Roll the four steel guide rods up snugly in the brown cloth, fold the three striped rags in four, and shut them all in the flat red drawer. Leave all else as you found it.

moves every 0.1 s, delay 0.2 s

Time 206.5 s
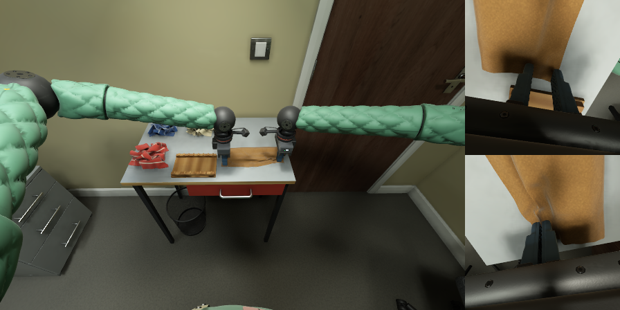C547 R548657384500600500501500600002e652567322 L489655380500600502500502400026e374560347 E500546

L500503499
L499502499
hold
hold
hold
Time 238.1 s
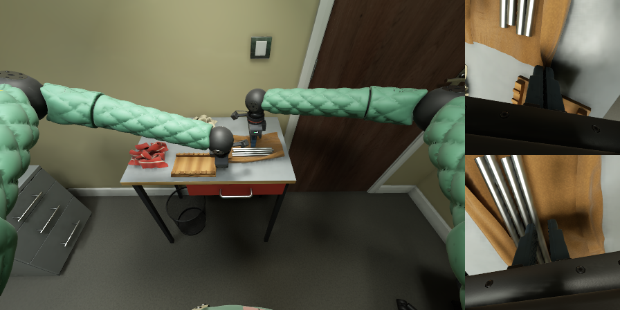C547 R520651402501600500499500600017e627567341 L487653380500590543500543410002e370559344 E500546

hold
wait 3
R499497498
hold
hold
hold
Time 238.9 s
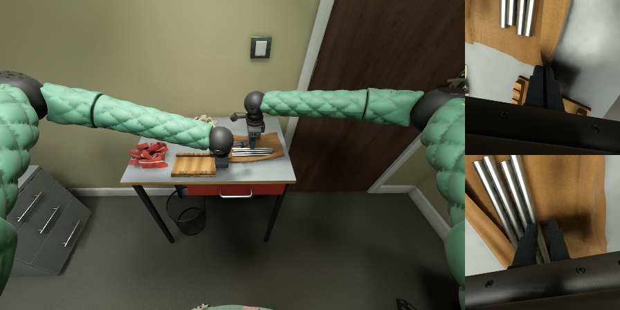C547 R519652402501600500498500600017e626568341 L487653380500590543500543410002e370559344 E500546

R500499499
R500500500500500501500
R500501500
R500501499
R500501499
hold
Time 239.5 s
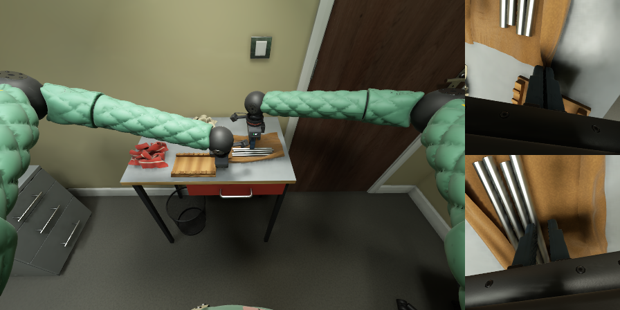C547 R519653402500600500499500600017e627568341 L487653380500590543500543410002e370559344 E500546

R500500499
R500499499
hold
hold
hold
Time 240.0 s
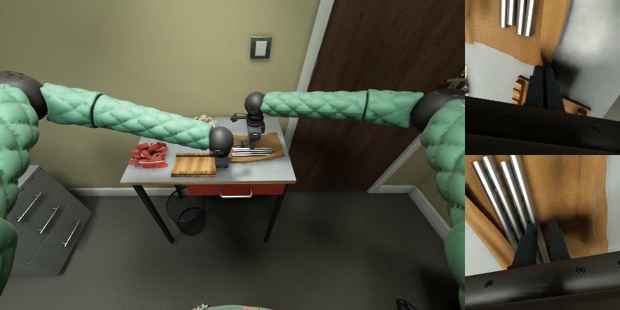C547 R519653402500600500498500600017e627569341 L487653380500590543500543410002e370559345 E500546

hold
hold
R500498500
R500499502
R500499503
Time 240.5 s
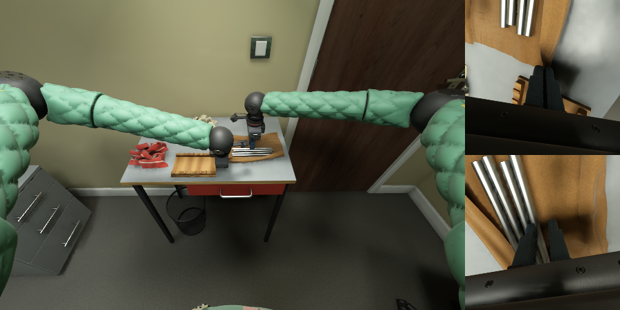C547 R519653402500600500498500600017e627569341 L487653380500590543500543410002e370559345 E500546

R499499503
R499499503
R500499503
R500499503
R500499503501501500500
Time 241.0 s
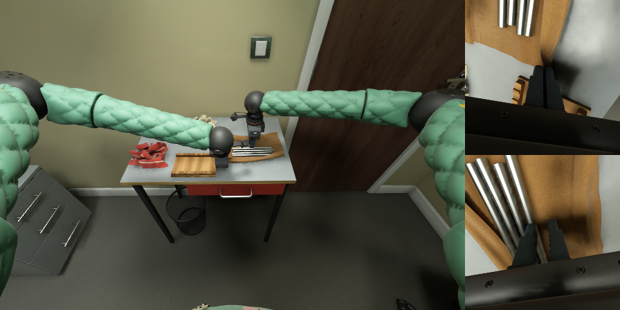C547 R519653404500600500498500600017e626569342 L487653380500590543500543410002e370559345 E500546

R500499502
R500499502
R499499503
R499499503
R500499503
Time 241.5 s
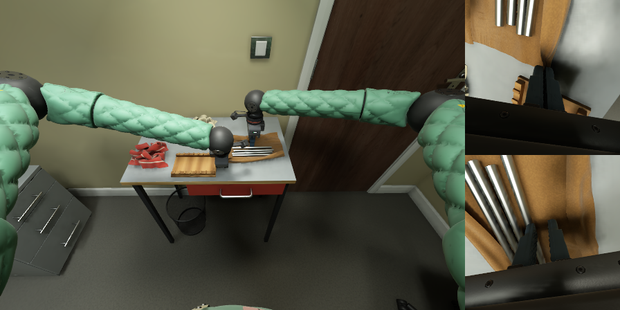C547 R519653406500600500499500600017e625569342 L487653380500590543500543410002e370559345 E500546

R500499502
R500496501
R500493499
R500493495
R500496490
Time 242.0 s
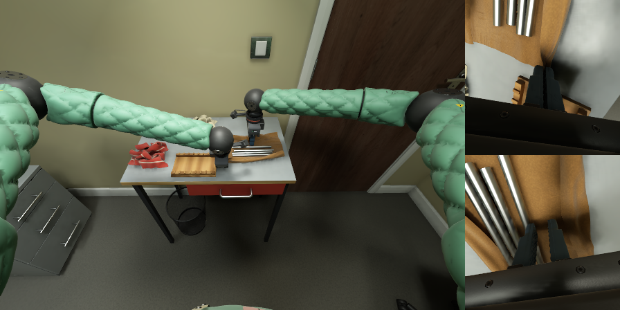C547 R519652407500600500499500600017e625569342 L487653380500590543500543410002e370559344 E500546

R500497487
R500498487
R500498493
hold
hold
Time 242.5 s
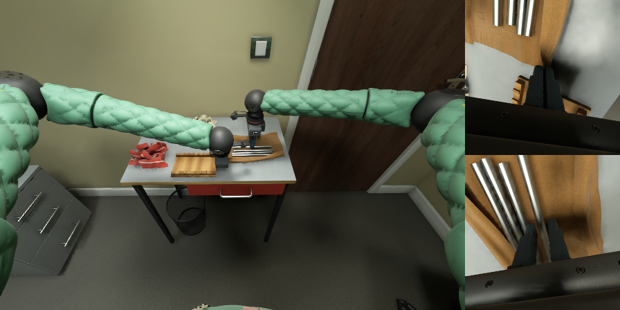C547 R519652403500600501499499600017e627568341 L487653380500590543500543410002e370559345 E500546

hold
R499501499
R499504499
R500506499
R500506499
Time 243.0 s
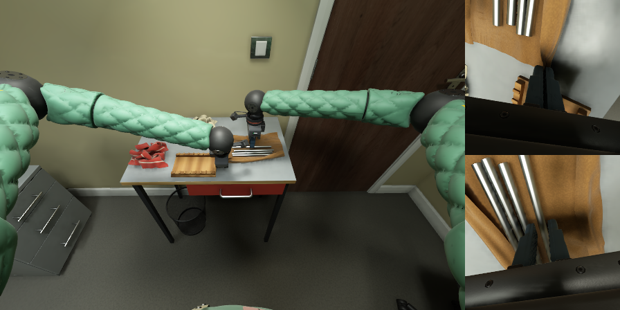C547 R519653403500600501499499600017e627569341 L487653380500590543500543410002e370559344 E500546

R500506499499500500500e492505504
R500505498
hold
R500500499
R500499499500500499483
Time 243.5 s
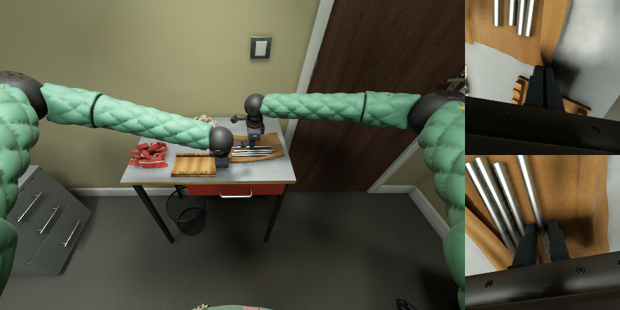C547 R519656402500600499499501600017e626570341 L487653380500590543500543410002e370559344 E500546

hold
hold
hold
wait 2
R499497499501499501500
R499497499501498501500
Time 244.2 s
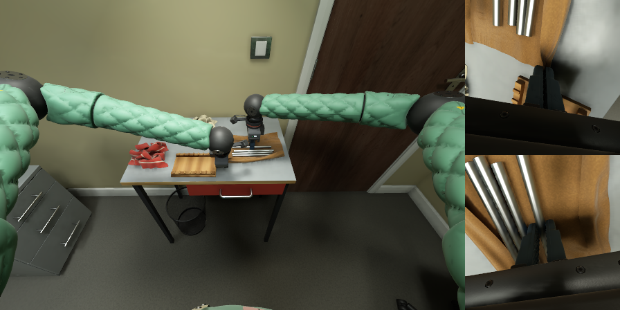C547 R519656402500600499499501600011e626570341 L487653380500590543500543410002e370559344 E500546

R500497498
hold
R500497497
R500498497
R500498497
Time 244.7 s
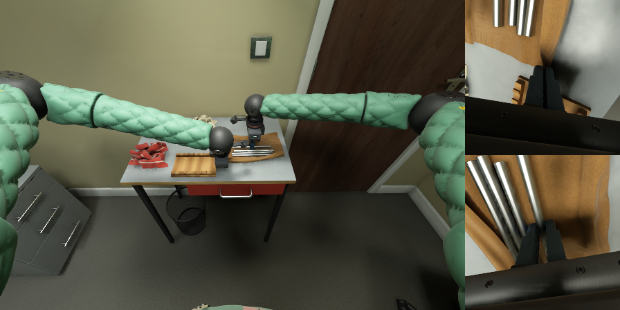C547 R519656402500600500498500600011e626570341 L487653380500590543500543410002e370559344 E500546

hold
R500498497
hold
R500494498
R500489499
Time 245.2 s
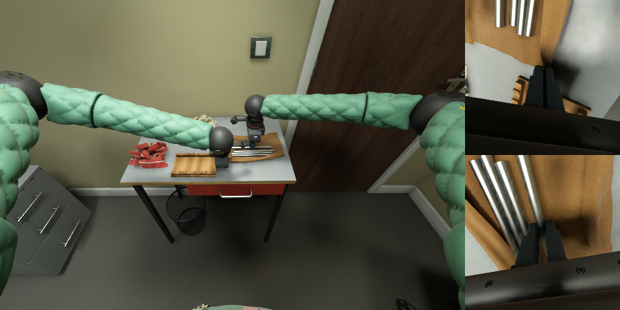C547 R519656401500600500498500600011e627570341 L487653380500590543500543410002e370559344 E500546

R500487499
R500488500
R500491500
hold
hold
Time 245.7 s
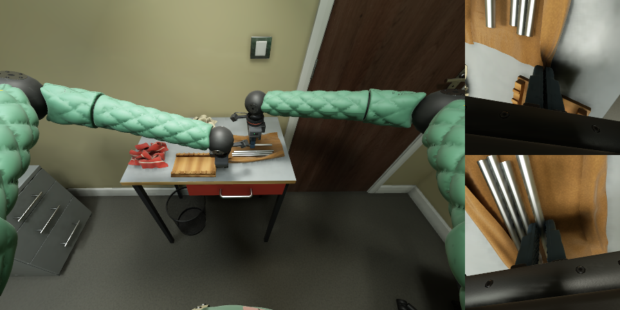C547 R519651401500600500498500600011e627568341 L487653380500590543500543410002e370559344 E500546

hold
R500498492
R500498485
R500499481e501502499
R500499483
R499498489
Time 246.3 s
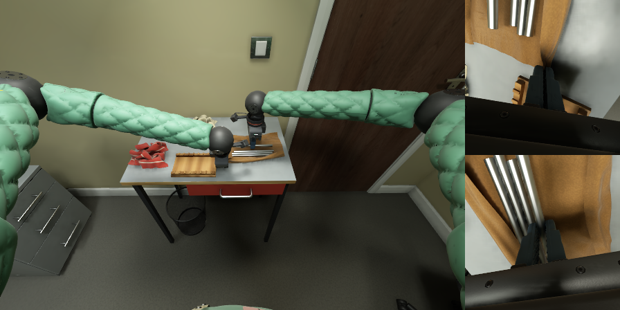C547 R519651397500600500498500600011e629568339 L487653380500590543500543410002e370559344 E500546

hold
hold
R500498499
hold
R500499499
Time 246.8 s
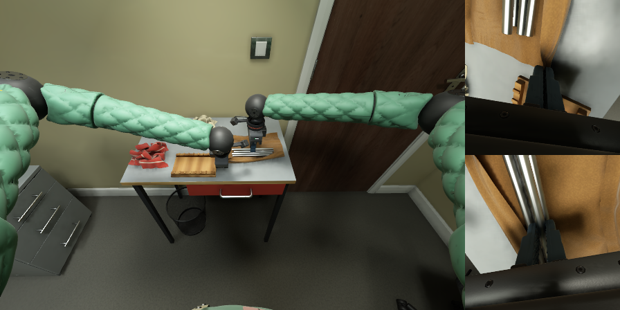C547 R519651394500600500498500600011e630568339 L487653380500590543500543410002e370559344 E500546

R500500499
R500501499
R500500499500500499500
R500500499
R500500499
R500501498
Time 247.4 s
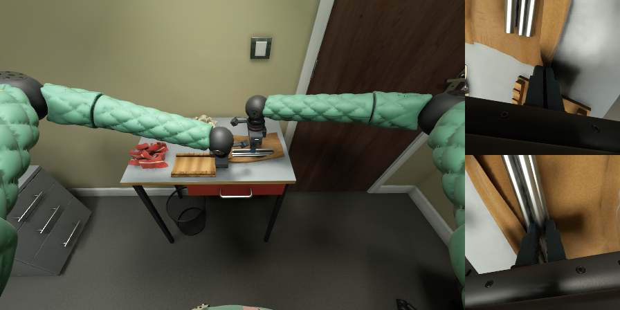C547 R519652394500600500498500600011e630568339 L487653380500590543499543410002e370559344 E500546

hold
R500499499
hold
hold
R499499499500500500510
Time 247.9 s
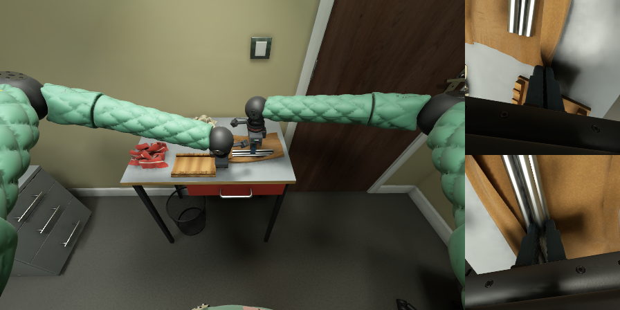C547 R520653394500600500498500600011e630569339 L487653380500590543500543410002e370559344 E500546

R499499499500500500507
hold
R500498499
R500497499
R500492499
R499487499
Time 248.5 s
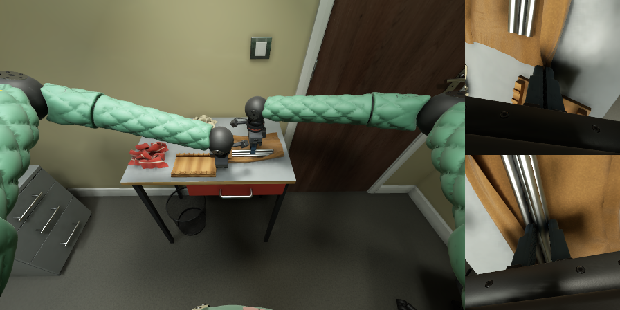C547 R520653394500600500498500600018e630569339 L487653380500590543500543410002e370559345 E500546

R499484499
R502484499500500500504
R514488499e509495495
R528493498500500501507e517496489
R536495497500501501500
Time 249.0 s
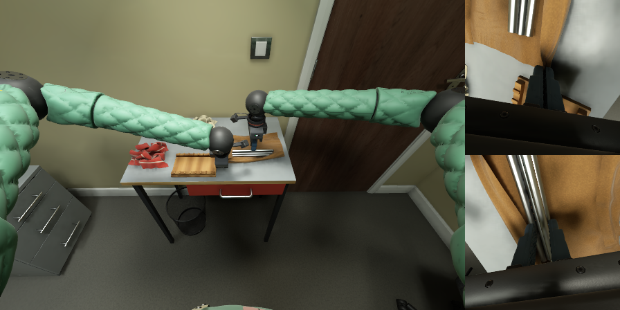C547 R522646394500600500497500600022e632565338 L488653380501590543500543410002e370559344 E500546

R536495497500501500500
R535496497500501499500
R535496498500501500505
R536496498500501500500e520497483
R533496497500501500500
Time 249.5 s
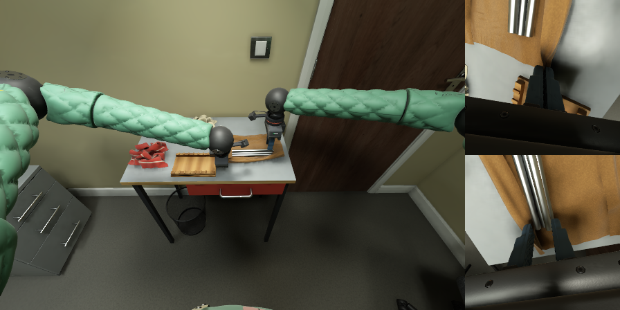C547 R541645393500600500499500600030e646564327 L487653380500590543499543410002e370559345 E500546

R520496498
R506498498
hold
hold
hold
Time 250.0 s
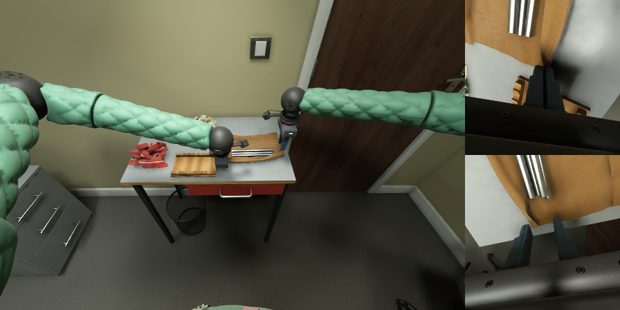C547 R550644393499600500500500600030e652562322 L487653381500590543499543410002e369559345 E500546

hold
R500505499500499499500
R501512498500497499500
R501515497500496500500
R501513498500496500503
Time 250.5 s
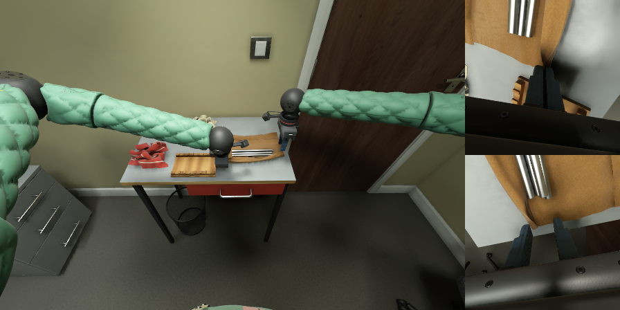C547 R550647392500600500498500600030e652564322 L487653381500590543499543410002e369559345 E500546

R500514498500496500500
R500513498500497499500
R500508498500498499500
hold
R500498499
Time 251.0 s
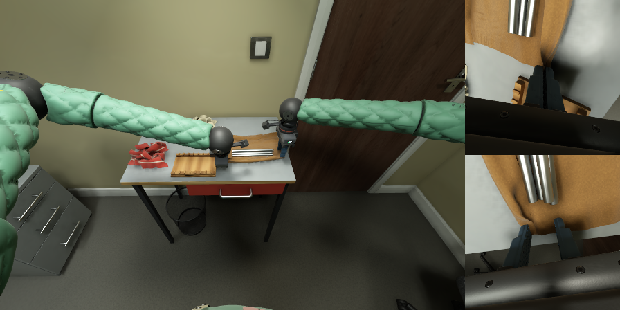C547 R551654392501600500492501600033e651567322 L487653381500590543499543410002e369559345 E500546

R500498499500500500467
hold
hold
hold
hold
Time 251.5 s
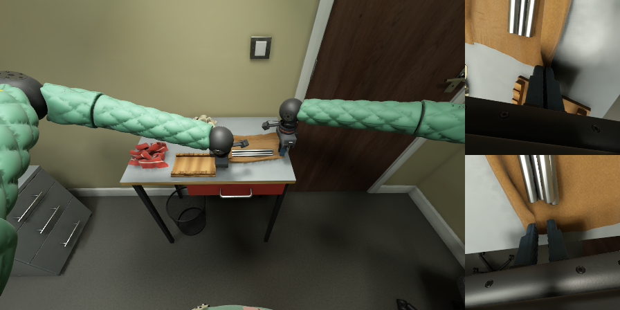C547 R551654392501600499492501600000e651567322 L487653381500590543499543410002e369559345 E500546

hold
R499493497501502500500 L499494502494500500500
R500488495501503500500 L499490505487500500500
R500485495501503500500 L499487506484500500500
R499486496500503501500e500495501 L500488506485500500500
R499488499 L500490509485500500500
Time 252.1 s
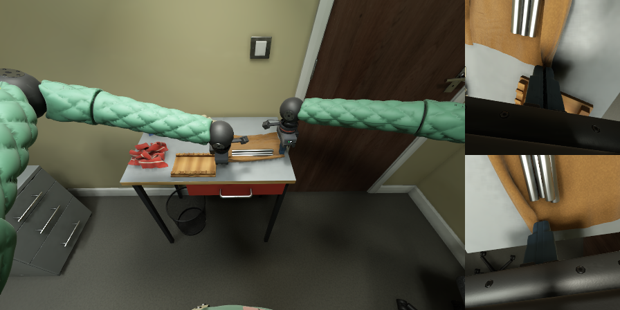C547 R551652391501600500495500600000e653566321 L487651382500595531499531405002e370556345 E500546

R499491502500501500500 L499492513486500500500
R499492503e495501505 L499493515486500500500e512501506
R500492503e495499505 L499494514487500500500e514502506
Re496500504 L500495509492499500500
R499496500
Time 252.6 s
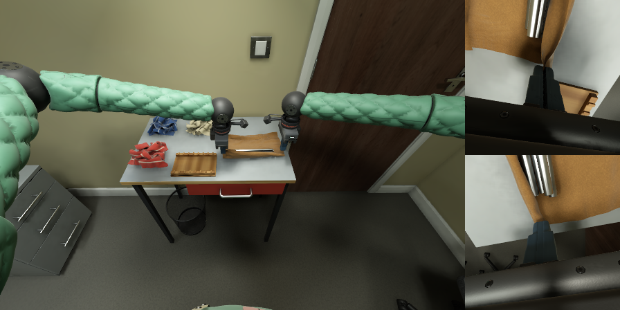C547 R551646391500600500497500600000e653562321 L487646389500600505499505400002e373554347 E500546

L499499498500500500500
hold
hold
hold
hold
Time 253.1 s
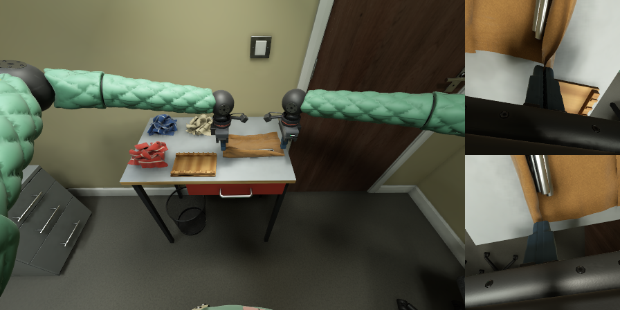C547 R551645392500600500497499600000e653562321 L487645390500600500500500400002e374554347 E500546

R499499499
hold
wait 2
R498500495500500500528 L499499497502500499500
R498501492500500500540 L499500494505500499500
R498501490500501500540 L499500493506500500500
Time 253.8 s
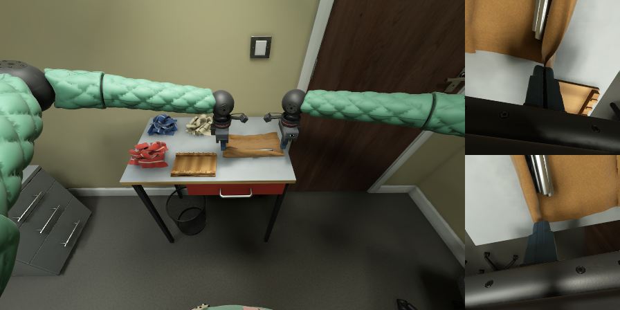C547 R551646391500600500497500600000e653562321 L487646390500600501500501400002e373554347 E500546

R498500490500501499540 L499500493506500500500
R499501490500501499540 L499500493506500500500
R499502491500501500527 L499500493506500500500
R499508494 L499501493506500500500
R499514497 L500502492505500500500e500501501
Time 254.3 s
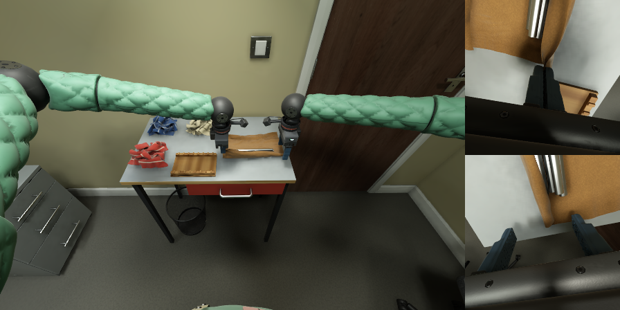C547 R550647387500600500499500600084e654563320 L487646387500599513500513401002e371554346 E500546

R499517499 L499503492505500500500
R499516499 L499502492504500500500
R499509499
L500499498501500500500
hold
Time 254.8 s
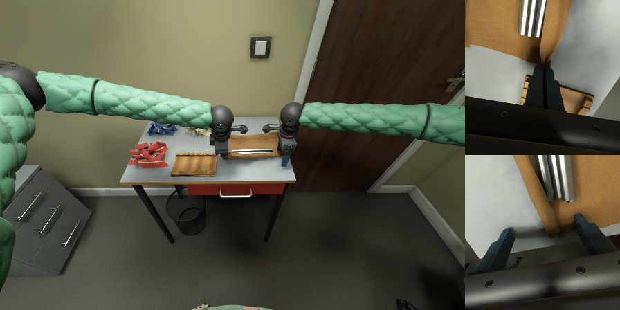C547 R550655386500600500499500600084e653567320 L487648383500598520500520402002e370554345 E500546

hold
hold
hold
R499499497500500500492
R500499495500500500484
R500498494 L499498498
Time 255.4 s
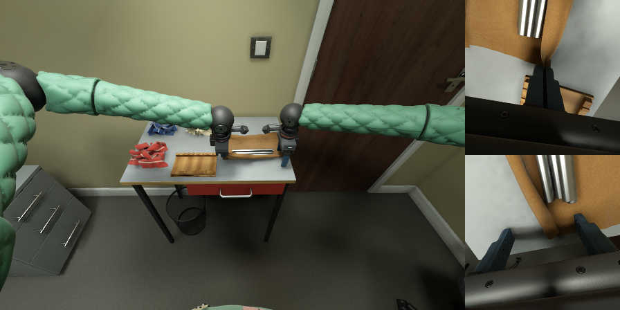C547 R550655386500600500499500600080e653567320 L487648384500598520500520402002e371554345 E500546

R499498494500500500492
R499498494
R499499495500500500492
R499499495
R499499494500499499492
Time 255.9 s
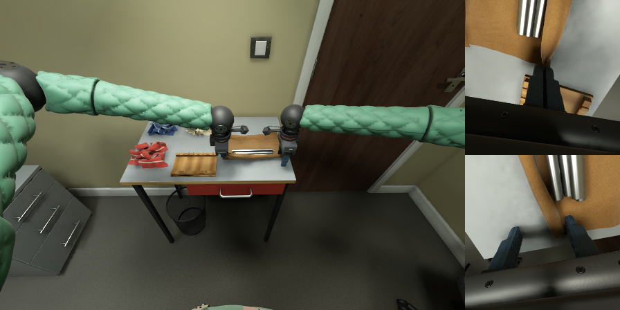C547 R550655383500600500499500600052e654568319 L487648383500598521500521402002e370554345 E500546

R500498494
R500498494500500500492
R500498495
R499499495500500500492
R499499494
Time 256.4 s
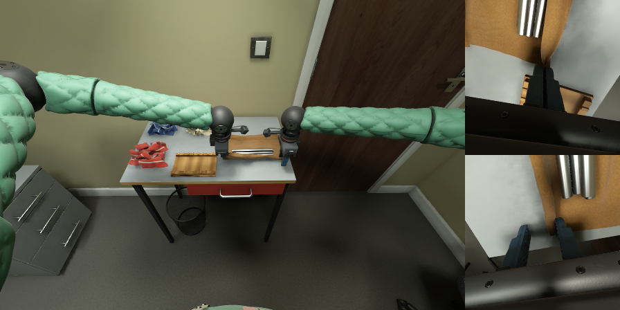C547 R551655381500600500498500600036e655568318 L487648383500598520500520402002e370554345 E500546

R499498494500500500492e497499503
R499498494
R499498495
hold
hold
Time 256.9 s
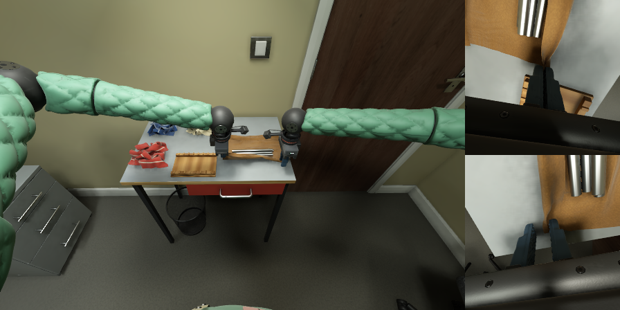C547 R550656378500600500498500600020e656567317 L487648383500598520500520402002e370554345 E500546

hold
R497499501500500500480
R496498502
R497498502
hold
hold
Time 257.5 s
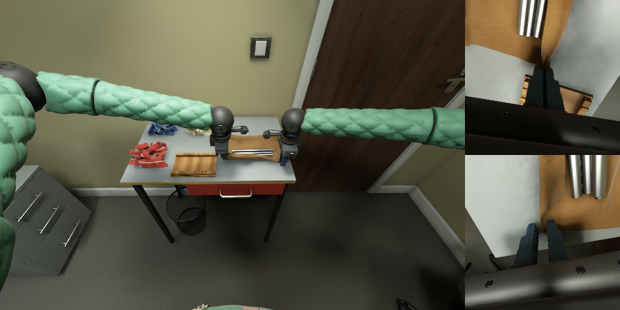C547 R550655379500600500498500600002e655567318 L487648383500598520500520402002e370554345 E500546

hold
R499492502 L499498500498500500500
R500486506 L499498501496501500500
R500483508 L499497502496501499500
R500483509 L499496503496500499500
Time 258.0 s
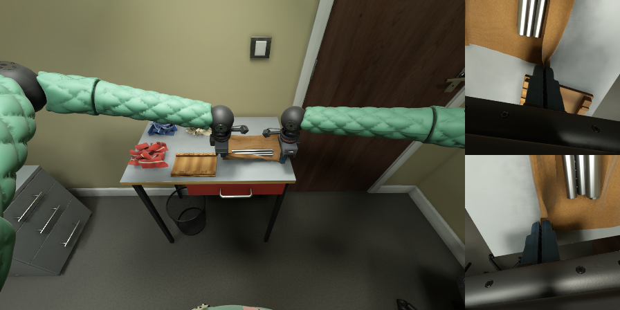C547 R550653381500600500498500600002e655566318 L487648384500598518499518402002e371554345 E500546

R500486512 L499495506494500500500
R500489514 L499495509492500500500
R500491515 L499494511490500500500
R500491514 L499494510491500500500
R501494509501500499500 L499495506495500500500
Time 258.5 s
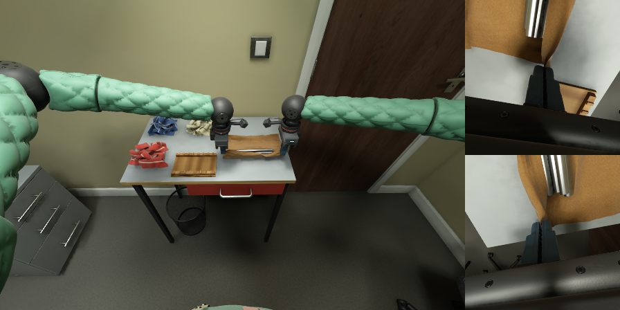C547 R550647388500600500498500600002e654564320 L487646388500600505499505400002e372554346 E500546

hold
hold
hold
hold
hold
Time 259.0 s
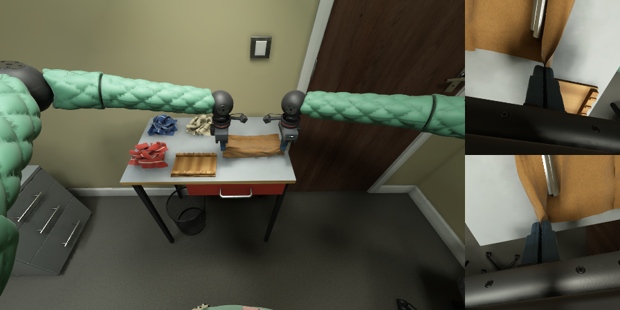C547 R551646390500600500498500600002e653563321 L487645389500600500499500400002e373554347 E500546

R499500503e494500506 L499501503
R499500506 L499502505
R499500508499500500500 L499502506
R500501508 L499502506500499500500
R500503507 L499503506
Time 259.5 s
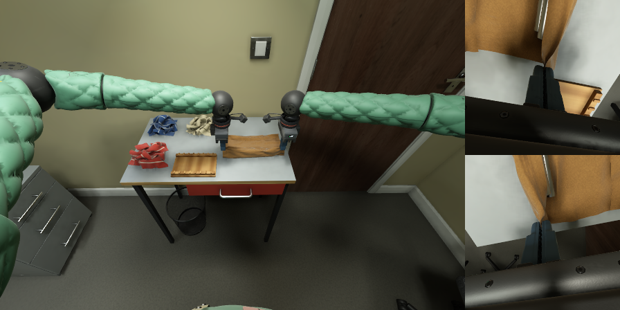C547 R551647392500600500499500600002e652563322 L487647392500600500499500400002e374555347 E500546

R500504506 L499505505
R500505505 L499506505e508505504
R500505505 L499505505
R500503503 L499502503
hold
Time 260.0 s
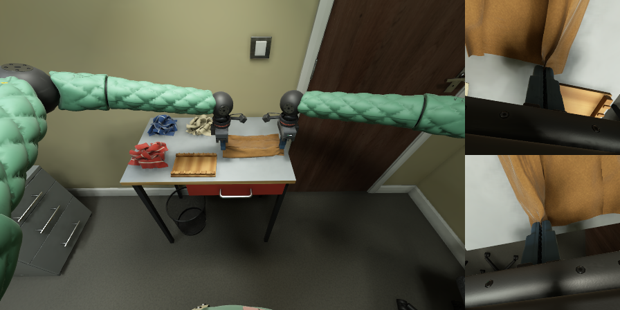C547 R551650396500600499498501600002e650565323 L487650395500600500500500400002e376556348 E500546

hold
hold
hold
hold
hold
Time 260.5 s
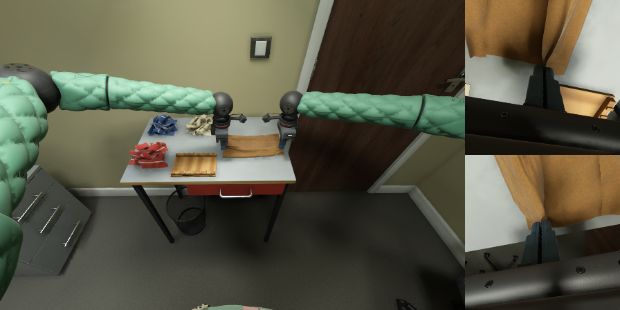C547 R551650397500600499498501600002e650565323 L487650395500600500500500400002e376556348 E500546

L499499499
hold
hold
hold
hold
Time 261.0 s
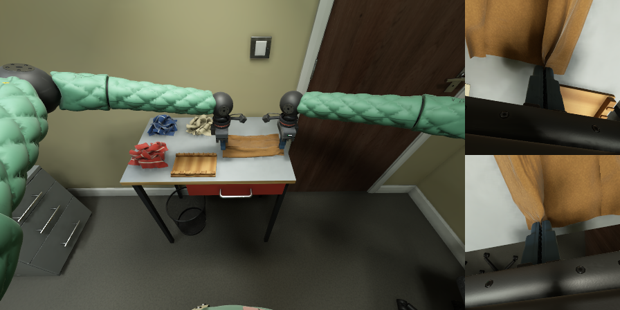C547 R551650396500600499498501600002e650565323 L487650395500600500500500400002e375556348 E500546

hold
hold
hold
hold
hold
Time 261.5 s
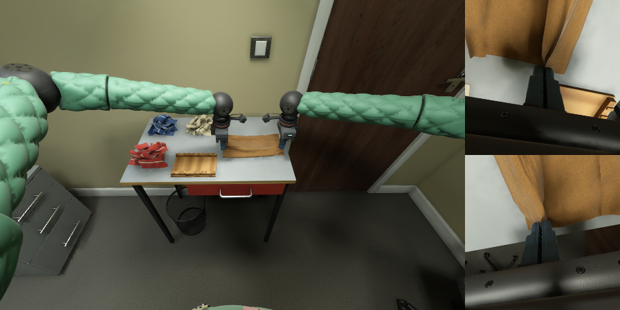C547 R551650396500600499498501600002e650565323 L487650395500600500500500400002e375556348 E500546

hold
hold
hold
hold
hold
